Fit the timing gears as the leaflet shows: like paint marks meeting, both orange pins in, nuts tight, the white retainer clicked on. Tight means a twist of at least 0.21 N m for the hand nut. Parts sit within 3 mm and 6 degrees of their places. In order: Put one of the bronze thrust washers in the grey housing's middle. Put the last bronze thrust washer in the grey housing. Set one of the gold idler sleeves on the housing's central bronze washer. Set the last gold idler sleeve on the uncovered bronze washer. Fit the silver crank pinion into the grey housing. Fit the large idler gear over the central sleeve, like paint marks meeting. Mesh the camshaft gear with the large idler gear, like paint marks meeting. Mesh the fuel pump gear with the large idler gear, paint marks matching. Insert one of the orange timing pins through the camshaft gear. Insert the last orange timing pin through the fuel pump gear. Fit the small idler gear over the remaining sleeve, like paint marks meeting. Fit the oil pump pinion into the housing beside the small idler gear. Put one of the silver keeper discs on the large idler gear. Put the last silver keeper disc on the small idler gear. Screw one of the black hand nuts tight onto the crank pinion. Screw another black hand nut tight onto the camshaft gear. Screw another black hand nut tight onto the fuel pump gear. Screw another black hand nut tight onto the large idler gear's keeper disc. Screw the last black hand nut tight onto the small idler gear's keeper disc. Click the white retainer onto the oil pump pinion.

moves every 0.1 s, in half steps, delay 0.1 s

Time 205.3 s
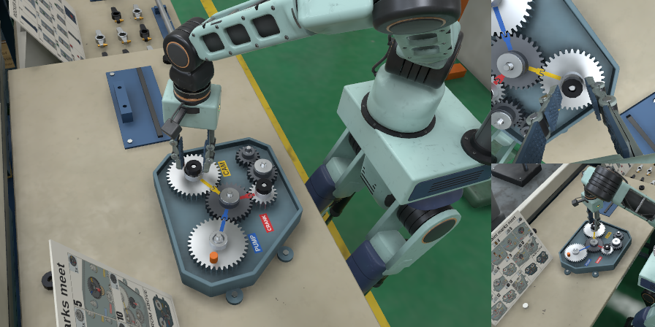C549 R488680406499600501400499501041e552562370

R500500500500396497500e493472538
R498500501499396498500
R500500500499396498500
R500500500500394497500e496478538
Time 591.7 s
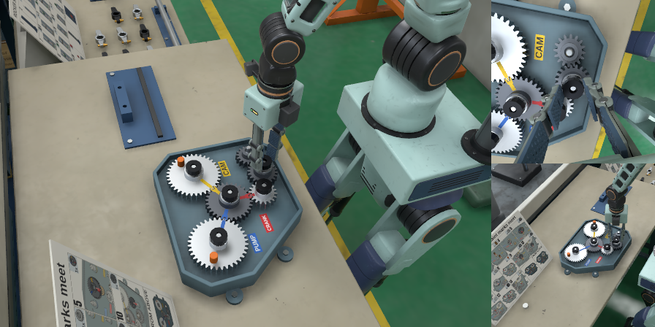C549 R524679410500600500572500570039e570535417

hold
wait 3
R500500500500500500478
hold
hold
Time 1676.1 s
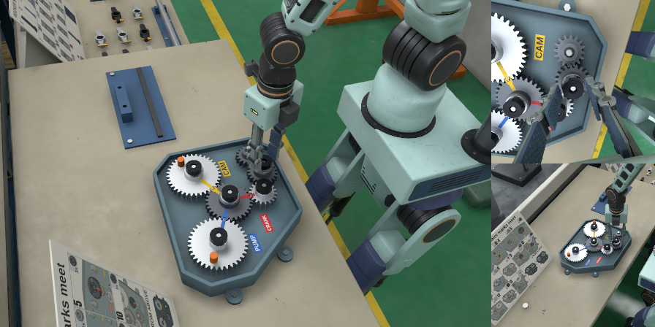C549 R524679410500600500572500570041e570535416

hold
hold
hold
R500500500500500500478
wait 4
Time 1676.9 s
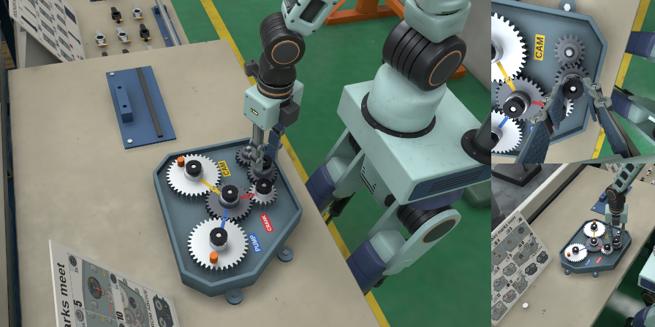C549 R524679410500600500572500570032e570535416

hold
hold
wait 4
R500500500500500500514
R500500500500500500509
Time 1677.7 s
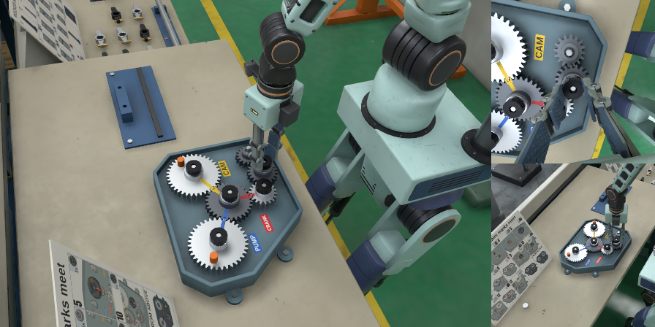C549 R524679410500600500572500570031e570535416

hold
hold
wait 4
R500500500500500500478
hold
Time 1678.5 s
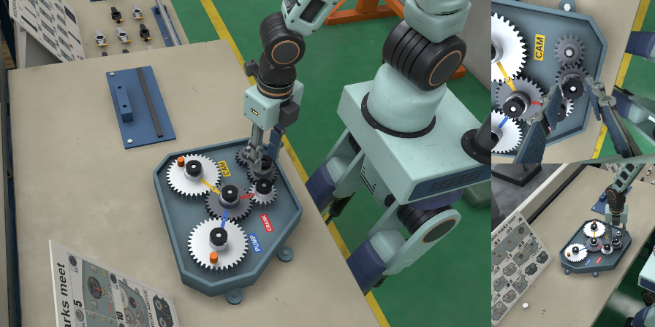C549 R524679410500600500572500570040e570535416

hold
hold
hold
hold
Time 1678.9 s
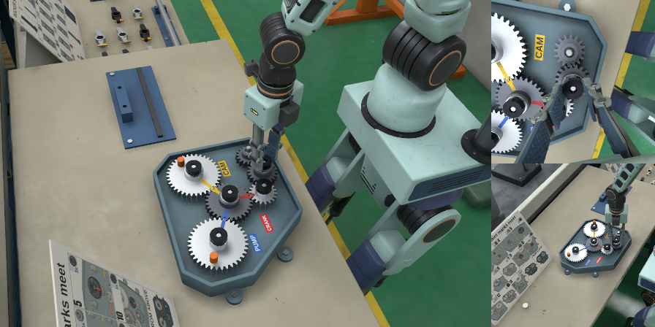C549 R524679410500600500572500570032e570535416

hold
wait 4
R500500500500500500514
R500500500500500500509
hold
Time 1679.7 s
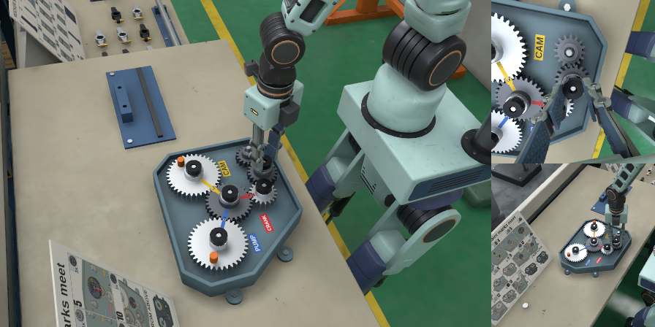C549 R524679410500600500572500570033e570535416

hold
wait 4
R500500500500500500478
hold
hold
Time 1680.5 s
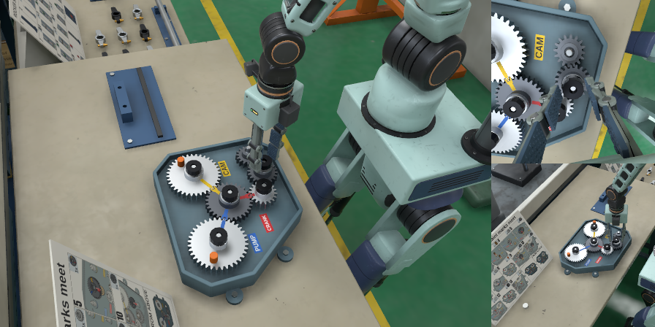C549 R524679410500600500572500570040e570535416

hold
hold
hold
hold
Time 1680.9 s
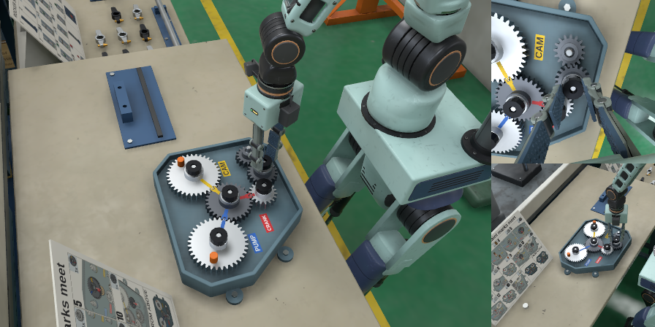C549 R524679410500600500572500570032e570535416

hold
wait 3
R500500500500500500515
R500500500500500500509
hold
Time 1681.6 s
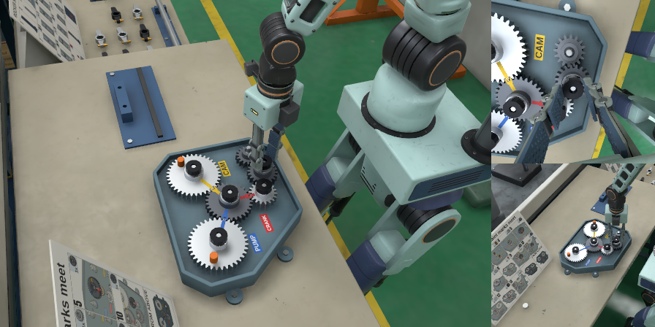C549 R524679410500600500572500570038e570535416

hold
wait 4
R500500500500500500478
hold
hold
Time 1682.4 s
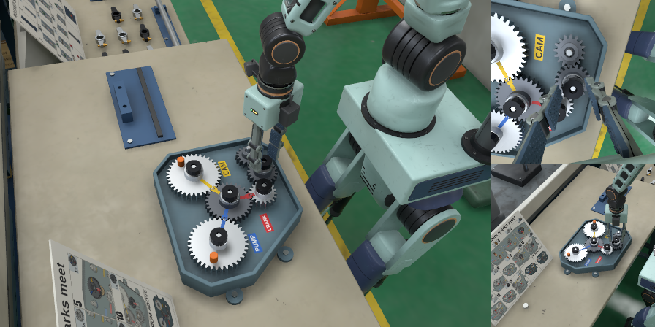C549 R524679410500600500572500570040e570535416

hold
hold
hold
hold
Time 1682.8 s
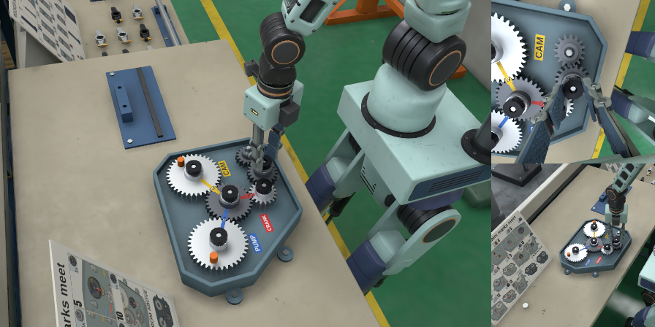C549 R524679410500600500572500570031e570535416

hold
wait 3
R500500500500500500514
R500500500500500500509
hold
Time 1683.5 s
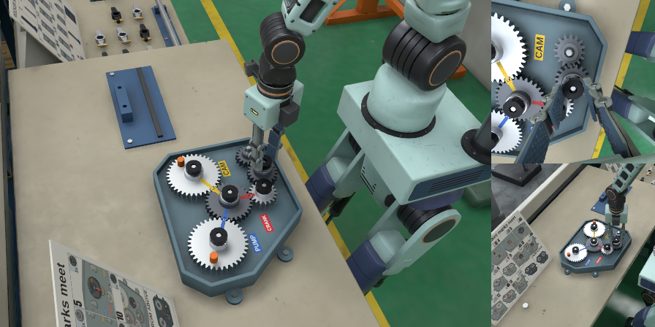C549 R524679410500600500572500570037e570535416

hold
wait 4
R500500500500500500478
hold
hold
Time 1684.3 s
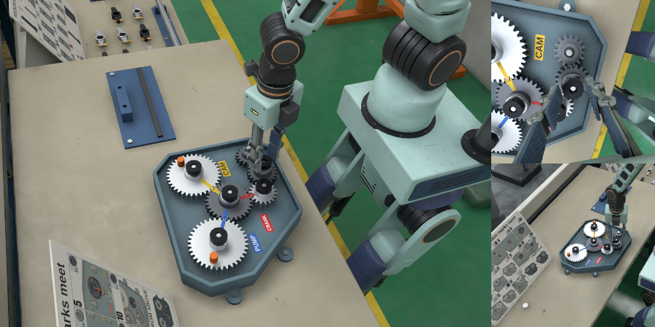C549 R524679410500600500572500570037e570535416

hold
hold
hold
hold
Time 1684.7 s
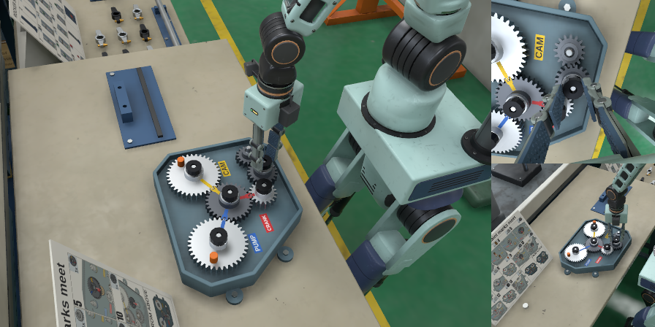C549 R524679410500600500572500570031e570535416

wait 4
R500500500500500500514
R500500500500500500509
hold
hold
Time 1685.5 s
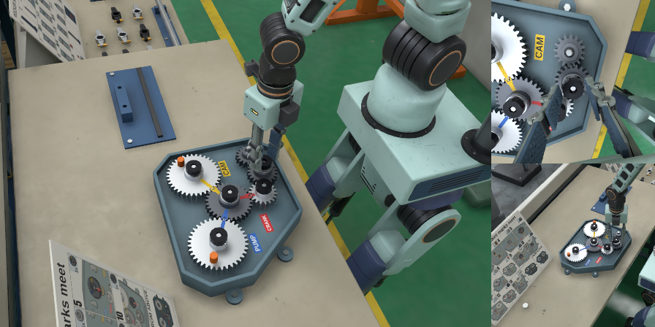C549 R524679410500600500572500570041e570535416

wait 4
R500500500500500500478
hold
hold
hold
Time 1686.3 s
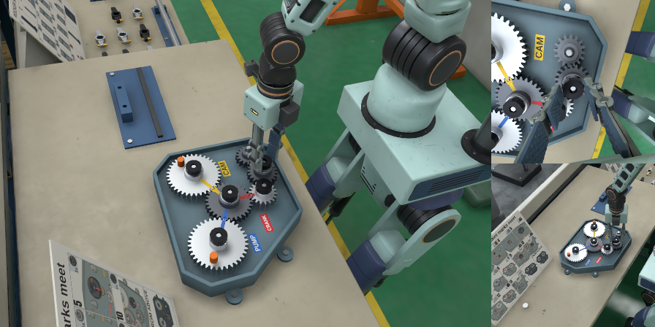C549 R524679410500600500572500570033e570535416

hold
hold
hold
hold
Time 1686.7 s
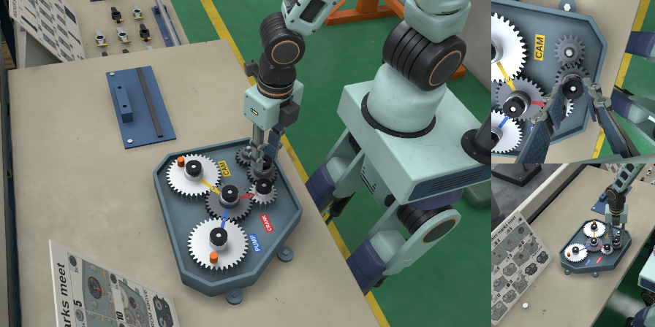C549 R524679410500600500572500570031e570535416

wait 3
R500500500500500500514
R500500500500500500509
hold
hold
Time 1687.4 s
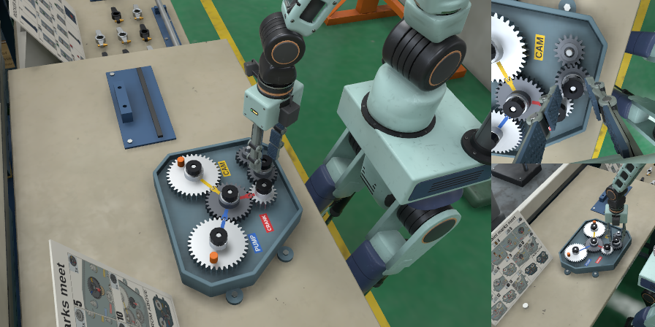C549 R524679410500600500572500570040e570535416

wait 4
R500500500500500500478
hold
hold
hold
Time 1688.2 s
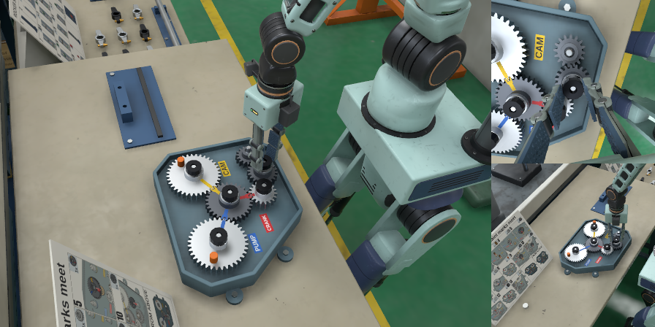C549 R524679410500600500572500570032e570535417

hold
hold
hold
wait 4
R500500500500500500515
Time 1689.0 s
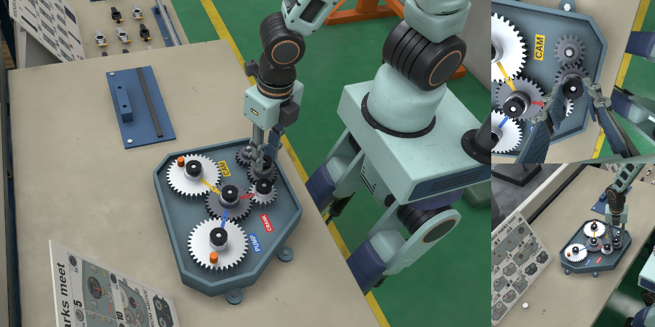C549 R524679410500600500572500570031e570535416

R500500500500500500509
hold
hold
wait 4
R500500500500500500478
